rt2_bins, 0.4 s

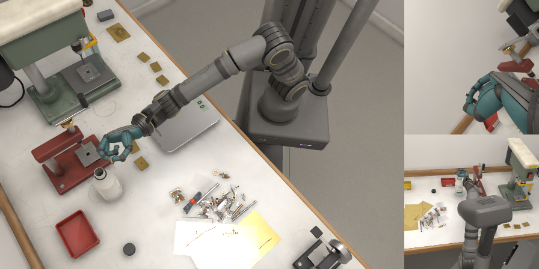R 466 -452 230, 100 4 4, 4 -100 -4, 0, tips 15 33 90, 16 45 92, 5 38 52. Camera 746 -218 953, -47 -4 -88, -12 99 2

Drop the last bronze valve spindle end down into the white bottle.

0 132 102 126 128 118 107 255 128 128 128 128 128 128 128 128 128
